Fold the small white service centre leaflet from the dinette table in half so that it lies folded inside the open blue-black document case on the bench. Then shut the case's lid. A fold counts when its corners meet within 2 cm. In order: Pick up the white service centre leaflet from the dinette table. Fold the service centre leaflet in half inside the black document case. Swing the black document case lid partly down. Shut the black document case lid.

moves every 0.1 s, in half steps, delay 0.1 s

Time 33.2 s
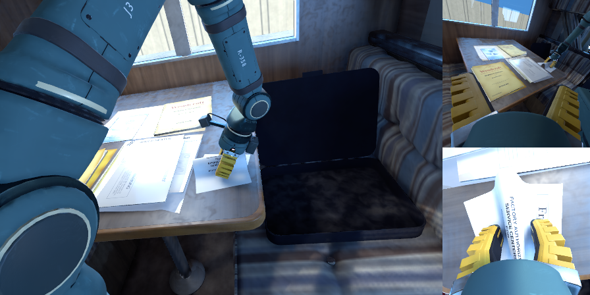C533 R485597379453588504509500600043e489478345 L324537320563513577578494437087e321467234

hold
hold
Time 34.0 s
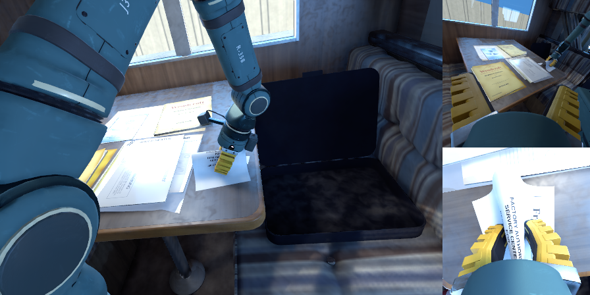C533 R485593379453588504509500600023e487475343 L324537320563513577578494437087e321467234

R500484500500500500492
R500492500
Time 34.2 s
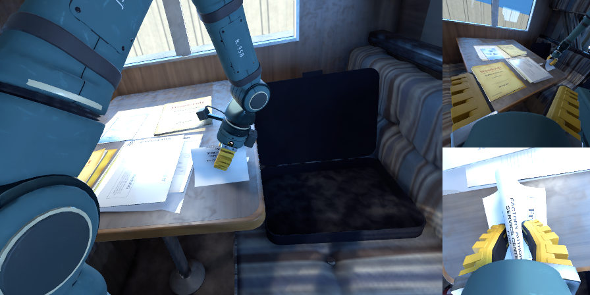C533 R485591379453588504509500600015e487474342 L324537320563513577578494437087e321467234

hold
hold
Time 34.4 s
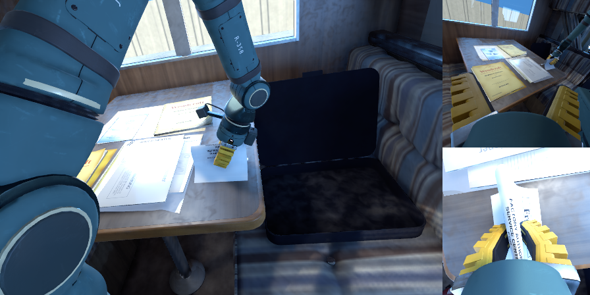C533 R485590379453588504509500600013e487473342 L324537320563513577578494437087e321467234

R500500500500500500493
R500500500500500500493
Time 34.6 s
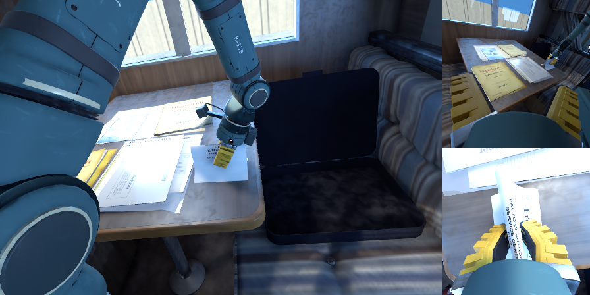C533 R485590379453588504509500600009e487473342 L324537320563513577578494437087e321467234

hold
hold
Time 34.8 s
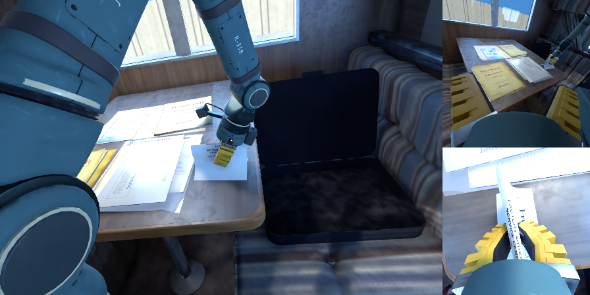C533 R485590379453588504509500600004e487473342 L324537320563513577578494437087e321467234

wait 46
R500490500
R500472500
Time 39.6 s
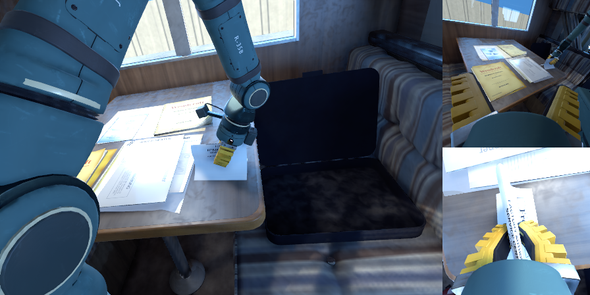C533 R485590379453588504509500600004e487473341 L324537320563514577578494437087e321467234

R503452499
R507434499
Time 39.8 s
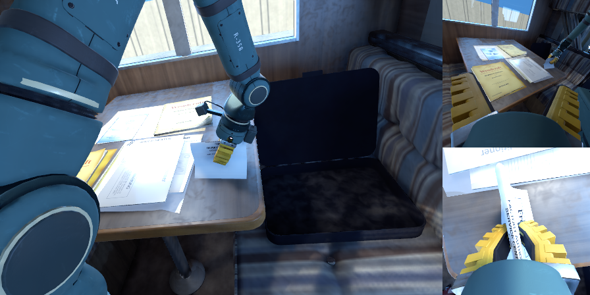C533 R485587379453588504509500600004e485470339 L324537320563514577578494437087e321467234

R520434497
R540446497
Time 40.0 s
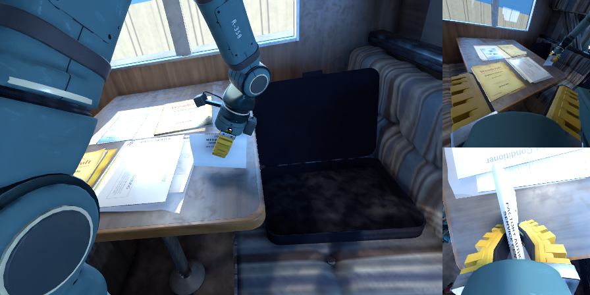C533 R486581379453588504509500600004e485468337 L324537320563513577578494437087e321467234

R550464496
R546480496
